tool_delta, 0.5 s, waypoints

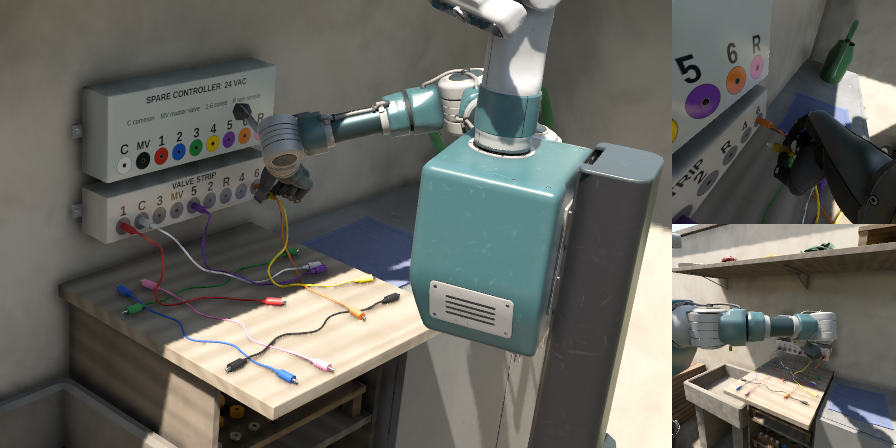R -60 747 1902, -36 89 28, 58 -2 81, 1, tips 18 36 106, 18 58 107, 7 45 63, -10 43 55, -22 41 50. Base. Camera 864, 3 38 92, 100 -9 0

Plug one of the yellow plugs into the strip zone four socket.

R520509531478500500499t501512493i503488493m500500499r500500500l501501500 B500501500
